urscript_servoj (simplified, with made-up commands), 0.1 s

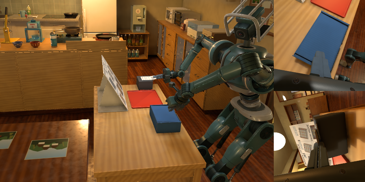R joints 10 96 -68 101 97 51 -98, 418 -529 161, 99 0 -14, -14 0 -99, 0. L joints 124 38 -147 106 -23 24 -66, 478 115 219, 16 -61 -78, -97 -25 -1, 0. Torso joints 355. Base. Camera 864 1282 847, -15 -90 -40, -99 16 3
right: servoj([0.1725, 1.6765, -1.1913, 1.7691, 1.6914, 0.8919, -1.7043])
right: rq_move(255)
left: servoj([2.1631, 0.6558, -2.5581, 1.8532, -0.4016, 0.4125, -1.1508])
left: rq_move(255)
set_torso([0.355])
set_base([0.000, 0.000, 0.0000])

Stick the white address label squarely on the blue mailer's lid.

right: servoj([0.1724, 1.6889, -1.1924, 1.7811, 1.6957, 0.8941, -1.7045])
